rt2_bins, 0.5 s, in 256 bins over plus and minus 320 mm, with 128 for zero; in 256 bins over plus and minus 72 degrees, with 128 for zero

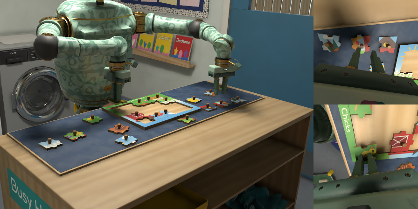R 378 -125 75, 0 -1 -100, 99 12 0, 12. L 610 273 76, 0 0 -100, -32 -95 0, 28. Base. Camera 1515 -1016 560, -67 66 -34, 70 72 3

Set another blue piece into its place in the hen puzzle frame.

0 128 131 119 128 129 128 254 129 132 121 128 128 127 189 128 128 128
